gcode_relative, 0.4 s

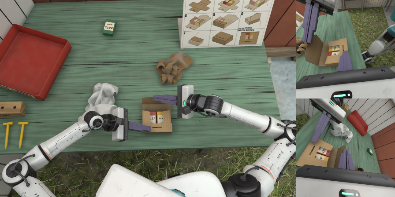R 484 -107 127, 52 65 -55, 83 -21 52, 1. L 381 -34 59, -18 -75 -63, -97 25 -1, 0. Base. Camera 121 32 1144, 34 -9 -94, -27 -96 0

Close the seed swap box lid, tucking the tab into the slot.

T1 G91 G1 X9.0 Y-2.5 Z-10.3 A-4.0 B-16.0 C0.7 S0.1
